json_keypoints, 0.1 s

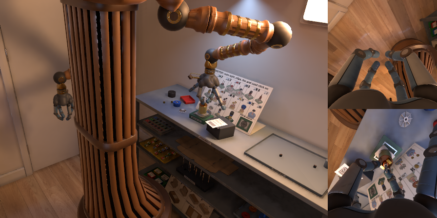R 493 -140 931, -1 0 -100, 99 -11 -1, 21, tips 0 -20 179, 146 0 157, 0 20 179, -147 0 157. L -115 559 702, 0 0 -100, 99 17 0, 30, tips 0 25 179, 24 0 179, 0 -25 179, -25 0 179. Base. Camera -652 -1023 1589, 60 66 -45, 76 -65 5
{"right": {"points": [494.1, -139.9, 1051.4, 472.7, -138.2, 931.6, 513.2, -142.5, 931.2], "thumb": [0.0, -20.1, 179.1], "index": [146.4, 0.3, 157.2], "middle": [0.0, 20.2, 178.9], "ring": [-146.5, 0.2, 157.1]}, "left": {"points": [-114.3, 558.8, 821.7, -89.8, 563.2, 701.7, -139.3, 554.5, 701.7], "thumb": [0.0, 25.0, 178.6], "index": [24.5, 0.0, 178.9], "middle": [0.0, -24.8, 179.0], "ring": [-24.8, 0.0, 179.0]}, "base": [0.0, 0.0, 0.000]}

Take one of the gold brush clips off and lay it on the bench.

{"right": {"points": [493.1, -139.9, 1042.8, 472.4, -138.2, 922.9, 512.6, -142.5, 922.7], "thumb": [0.0, -19.9, 179.0], "index": [146.4, 0.3, 157.4], "middle": [0.0, 19.8, 178.8], "ring": [-145.9, 0.2, 157.1]}, "left": {"points": [-114.6, 558.7, 821.6, -90.0, 563.0, 701.6, -139.5, 554.4, 701.7], "thumb": [0.0, 24.5, 179.4], "index": [24.5, 0.0, 179.2], "middle": [0.0, -24.5, 179.2], "ring": [-24.4, 0.0, 179.2]}, "base": [0.0, 0.1, 0.000]}
